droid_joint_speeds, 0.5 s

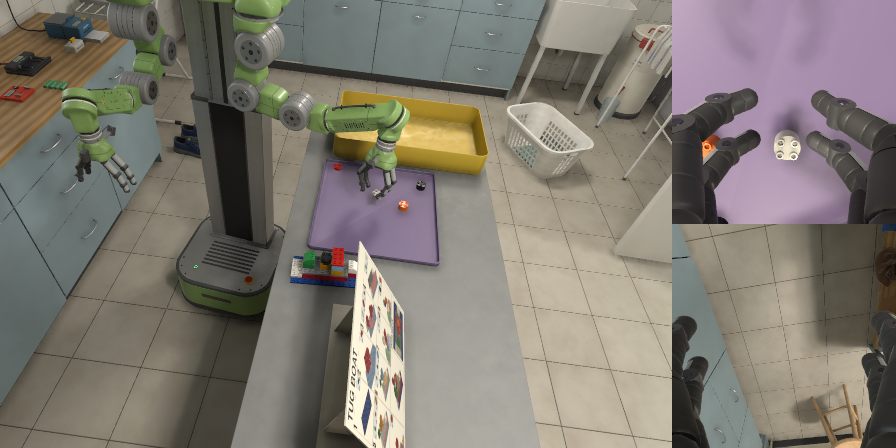R joints -5 -37 96 58 109 161 24, 427 -166 107, 0 0 -100, 0 100 0, 126, tips 18 -74 147, 18 74 147, -18 74 147, -18 -74 147. L joints 84 -16 86 40 71 -146 50, 176 603 79, 19 -6 -98, -33 -94 -1, 39, tips 18 28 147, 18 -28 147, -18 -27 146, -18 27 146. Torso joints 735. Base. Camera 1300 673 1044, -69 -11 -71, -24 97 8

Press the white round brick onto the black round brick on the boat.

[0.00, 0.00, 0.00, 0.00, 0.00, 0.00, 0.00, 0.00, 0.000, 0.000, 0.000, 0.000, 0.000, 0.000, 0.000, 0.000, 0.000, 0.000, 0.000, 0.000, 0.13, 0.03, -0.11, 0.03, -0.01, 0.01, -0.23, 0.69, 0.000, 0.000, 0.000, 0.000, 0.000, 0.000, 0.000, 0.000, 0.000, 0.000, 0.000, 0.000, 0.000, 0.000, 0.000, 0.000]
